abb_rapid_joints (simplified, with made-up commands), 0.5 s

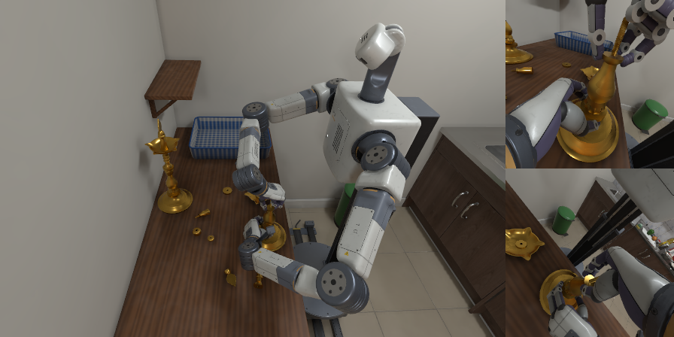R joints 77 -8 -93 77 112 -103 -114, 347 101 975, -1 -2 -100, -93 -38 2, 18, tips 15 25 124, 23 54 125, 5 62 126, -10 40 59, -21 40 54. L joints 44 52 -84 92 -42 50 132, 352 110 851, -63 -45 -63, -50 86 -12, 40, tips 14 -20 124, 23 -77 125, 6 -71 125, -10 -43 56, -22 -42 51. Torso joints 770. Base. Camera 476 770 1721, -6 -76 -64, -100 5 4
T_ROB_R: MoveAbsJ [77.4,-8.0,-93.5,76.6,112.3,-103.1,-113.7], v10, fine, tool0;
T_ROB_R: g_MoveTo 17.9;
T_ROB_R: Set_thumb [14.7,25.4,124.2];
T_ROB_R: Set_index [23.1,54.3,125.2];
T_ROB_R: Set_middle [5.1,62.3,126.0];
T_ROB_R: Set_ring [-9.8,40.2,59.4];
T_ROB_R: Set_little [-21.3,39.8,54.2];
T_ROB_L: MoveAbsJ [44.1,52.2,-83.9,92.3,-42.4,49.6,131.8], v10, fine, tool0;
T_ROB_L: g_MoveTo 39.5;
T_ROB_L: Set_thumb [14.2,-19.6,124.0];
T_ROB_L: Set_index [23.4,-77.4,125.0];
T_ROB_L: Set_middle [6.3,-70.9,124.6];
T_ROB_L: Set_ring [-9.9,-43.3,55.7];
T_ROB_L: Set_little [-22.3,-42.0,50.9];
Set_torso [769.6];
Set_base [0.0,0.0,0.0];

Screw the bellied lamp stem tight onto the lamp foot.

T_ROB_R: MoveAbsJ [76.9,-4.4,-92.3,79.2,113.8,-96.5,-102.8], v30, fine, tool0;
T_ROB_R: g_MoveTo 2.8;
T_ROB_R: Set_thumb [17.3,54.8,114.4];
T_ROB_R: Set_index [20.3,41.2,119.4];
T_ROB_R: Set_middle [5.1,44.3,117.0];
T_ROB_R: Set_ring [-9.7,41.9,55.9];
T_ROB_R: Set_little [-21.5,41.5,50.9];
T_ROB_L: MoveAbsJ [44.6,52.1,-84.2,92.5,-42.9,49.3,132.6], v10, fine, tool0;
T_ROB_L: g_MoveTo 24.5;
T_ROB_L: Set_thumb [18.8,-50.8,115.0];
T_ROB_L: Set_index [22.2,-62.2,121.3];
T_ROB_L: Set_middle [5.3,-54.4,118.4];
T_ROB_L: Set_ring [-10.0,-43.5,55.5];
T_ROB_L: Set_little [-22.1,-42.0,50.9];
Set_base [0.0,0.1,0.0];
